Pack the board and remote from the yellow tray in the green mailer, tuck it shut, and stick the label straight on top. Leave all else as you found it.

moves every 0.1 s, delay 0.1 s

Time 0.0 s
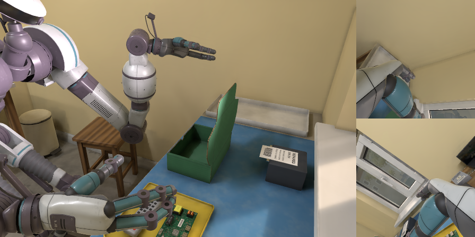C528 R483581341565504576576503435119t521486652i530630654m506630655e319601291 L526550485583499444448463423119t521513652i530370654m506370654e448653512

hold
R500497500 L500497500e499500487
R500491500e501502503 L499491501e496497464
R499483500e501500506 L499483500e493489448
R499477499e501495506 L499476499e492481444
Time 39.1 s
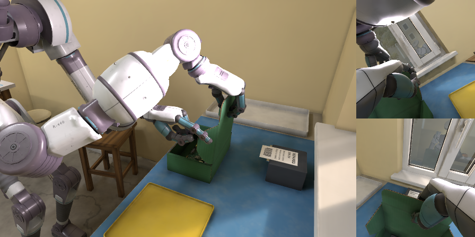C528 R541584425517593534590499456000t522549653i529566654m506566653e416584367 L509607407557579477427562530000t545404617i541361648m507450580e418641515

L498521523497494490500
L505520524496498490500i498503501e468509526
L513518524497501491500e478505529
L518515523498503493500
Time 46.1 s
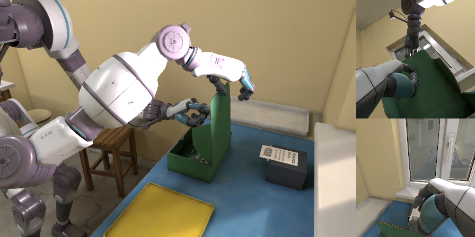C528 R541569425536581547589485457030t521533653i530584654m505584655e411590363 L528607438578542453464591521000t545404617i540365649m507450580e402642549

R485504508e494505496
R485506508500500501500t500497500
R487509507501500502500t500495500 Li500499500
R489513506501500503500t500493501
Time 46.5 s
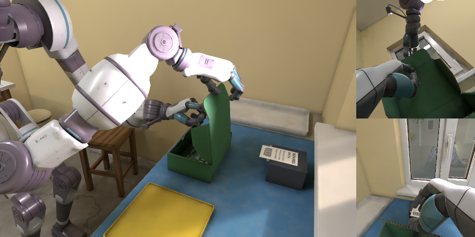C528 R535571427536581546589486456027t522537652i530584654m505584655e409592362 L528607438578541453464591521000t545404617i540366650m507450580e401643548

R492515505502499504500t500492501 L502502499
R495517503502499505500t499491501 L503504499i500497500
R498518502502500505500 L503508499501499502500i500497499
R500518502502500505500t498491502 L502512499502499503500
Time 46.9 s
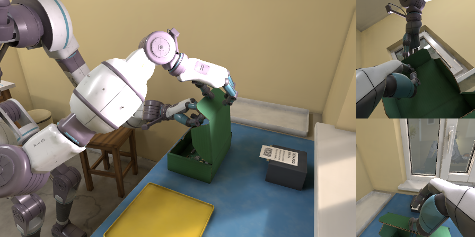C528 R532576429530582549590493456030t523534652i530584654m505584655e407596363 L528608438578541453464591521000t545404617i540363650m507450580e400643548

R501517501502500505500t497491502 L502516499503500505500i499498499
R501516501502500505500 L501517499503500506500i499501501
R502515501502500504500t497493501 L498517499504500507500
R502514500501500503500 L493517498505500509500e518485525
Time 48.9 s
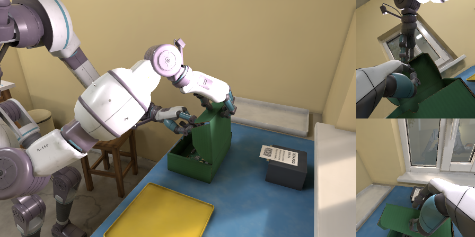C528 R532585429524582552590502456030t521533653i530584654m505584655e406598365 L513618441569559458449581530000t545404617i540364650m507450580e400636566

R498503502498500498500t496501500i500499500 L470494536502503502500e484476551
R492507504495500495500 L477493545503504504500e492463562
R486511508492501492500 L482493549504505505500e498451568
R481514510489501491500t497500499 L494493551504506505500
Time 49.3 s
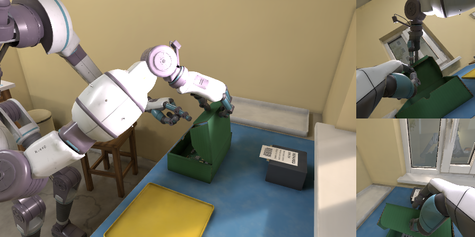C528 R529587431529583547590493456029t520534653i530583654m505584655e403601364 L502615459564563457448578535000t545404617i540364650m507450580e395622589

R480515511488501491500e483513494 L508495551505506505500
R480517512488501491500t498499499m500498499e483514495 L519497552505506505500
R482518511489501491500t499499500m500499499e484515497 L524497551504506505500
R483521511489502492500i500501500e484516500 L530495546504506505500
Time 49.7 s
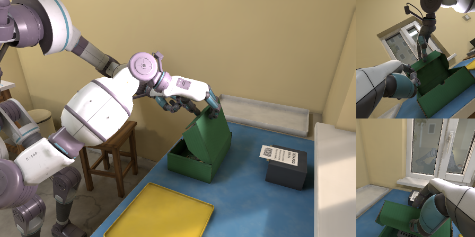C528 R522591434540585534587477457031t520532653i530583654m506584654e398605362 L506614477557569456447572543000t545404617i540364650m507450580e398602607

R484522510488502492500t499499500 L536492539504505505500
R485523509488502492500t500499500m501500500 L542489530504505505500
R487525508488503492500 L543489522504505505500
R490525507489504493500 L533490514503503503500
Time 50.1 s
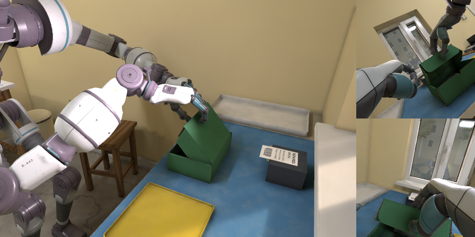C528 R515600438552584517581458460034t521530653i530584654m506584654e390613363 L523609493548575454446566552000t545404617i540364650m507450580e413568620

R492524506489503493500e489512505 L518495508502501502500
R493522505490503494500t500502500i500499500e491509503 L507499503
R495518503491503495500t501507499i500497499m499499500
R497517502494503497500
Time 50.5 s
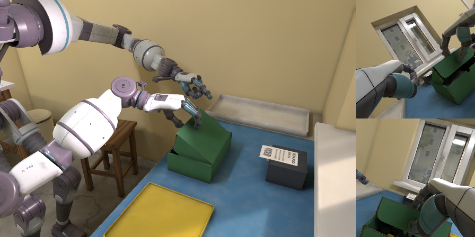C528 R511607440559581505576447462034t521530653i530584654m507585654e387616364 L527608495546577455445564554000t545404617i540364650m507450580e418562621

R498516502495502498500t501506499
R497515502 L500501500
R496513502500501502500t500505499
R495509503503501506500t500502500m500498500
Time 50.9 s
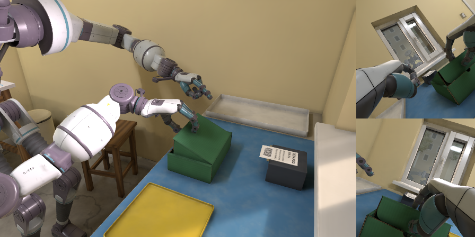C528 R509612441561579499574443464034t521530653i530582654m506587655e384620367 L527608495546577455445564554000t545404617i540364650m507450580e417562621

R493505504505500509500t499500500m500499500e505498503
R492501505505500511500t500499500i500501500
R492500505505500511500i500502500m500500499
R492504505504500508500t500497500
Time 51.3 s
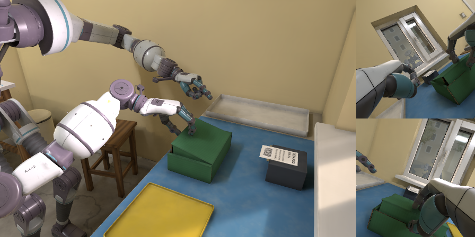C528 R506613443549587505581456460036t521530653i530582653m506589655e386619368 L527608495546577455445564554000t545404617i540364650m507450580e417562621

R494510504502500505500t500497500i500503500m500501499
R495514503t500494500i500507500m500504499
R497515502t500492500i500511501m500508499
R498514501t500492500i500510501m500508499e494504499
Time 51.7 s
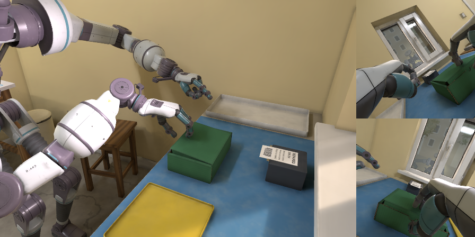C528 R503618444546589506582460460048t521524653i530590654m506594654e384621370 L527608495546577455445564554000t545404617i540364650m507450580e417562621

R499512500i500507501m500507500e495502498
R500510500e496502499
R500508500e497502500
R500504500m500500501
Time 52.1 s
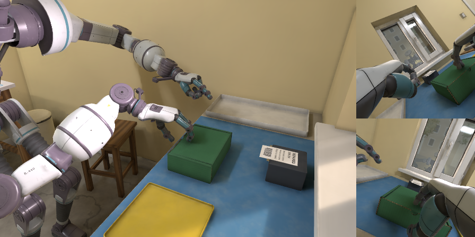C528 R503622445546589506582460460059t521519653i530596655m506601653e383622369 L527608495546577455445564554000t545404617i540364650m507450580e417562621

R500500499
R499491498m500498501
R499480496m500498501
R498475496m500498500e508492496
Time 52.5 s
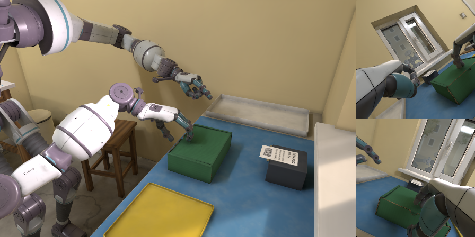C528 R503618444546589506582460460059t521518653i530597655m506599655e384621369 L527608495546577455445564554000t545404617i540364650m507450580e417562621

R498479496m500498500e508492495
R499487498e505495497
hold
hold
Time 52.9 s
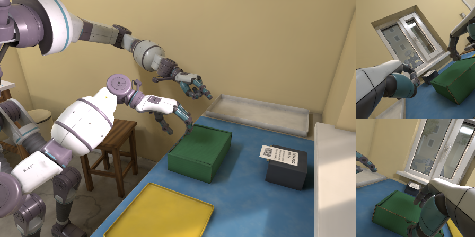C528 R502612443546589506582460460058t521518653i530597655m506598655e386619368 L527608495546577455445564554000t545404617i540364650m507450580e417562621

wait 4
L499500500
hold
hold
hold
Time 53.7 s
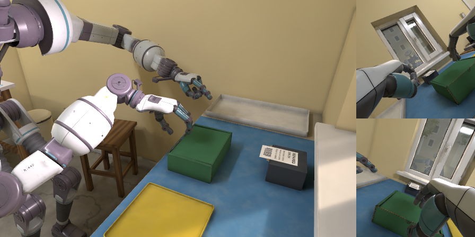C528 R502612443546589506582460460058t521518653i530597655m506598655e386619368 L527608495546577455445564554000t545404617i540364650m507450580e417562621

hold
Lt499512513i497501501m500500501
Lt495536530i490503502m501499505
Lt485581537i488505503m501498509
Lt480592523i487506503
Lt485563507i492504501m500498507
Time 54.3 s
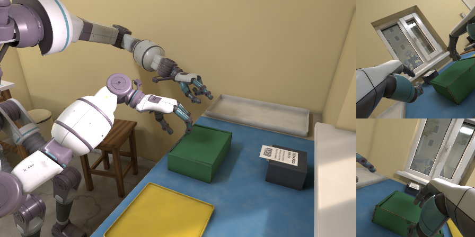C528 R502612443546589506582460460058t521518653i530597655m506598655e386619368 L527608495546577455445564554030t536459654i529367652m508449587e417562621

Lt490536495i495502500m500497505
Lt495516496i498500500
hold
hold
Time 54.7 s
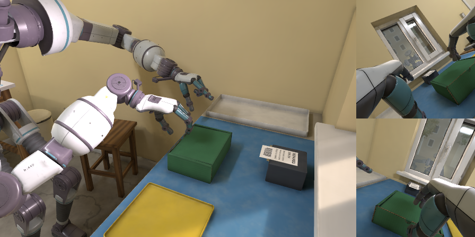C528 R502612443546589506582460460058t521518653i530597655m506598655e386619368 L527608495546577455445564554082t522511653i522372654m508446593e417562621

R500499496500498499500 L502499496t500496501i500501500
R501497491499496498500 L505498491499499500500t500492501i500505501
R502496485498493497500 L509497485499497500500t500489501i499507502
R502495481497490497500 L511496480499495500500t500490500i500509501
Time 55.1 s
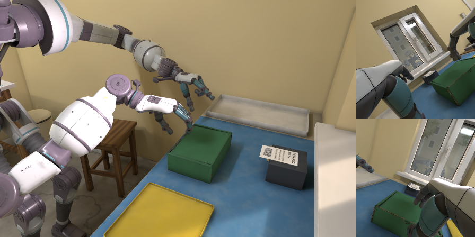C528 R502611441547588507583458463058t521518653i530597655m506598655e384618363 L528607493546576455445565553077t522507653i522375654m508445593e420564619

R503493476497488495500e483484462 L513494475498495499500t500490500i500510501
R503491472496486494500 L513494470497494499500t500490500i500511500e514537478
R503491469496484494500 L514494467497494499500t500489500i500510500e514544473
R504490467496483494500 L513493463497493499500t500489500i500510500e516546468
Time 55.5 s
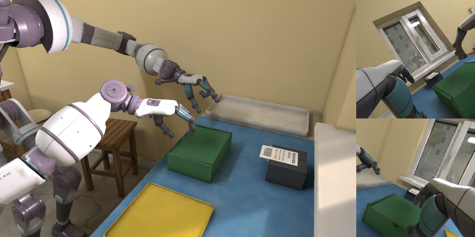C528 R504609431551585510585451481058t521518653i530597655m506598655e377610347 L534605482550575457441566546057t522494653i522388655m508445593e426577610

R504490465496482493500 L513493462497493499500t500489500i500510500e517545464
R504490465496482493500 L513492461497493499500t500490500i500510500
R504490465496482493500 L514492461497493499500t500491500i500510500
R505490465496481493500 L514492461497492499500t500491500i500510500
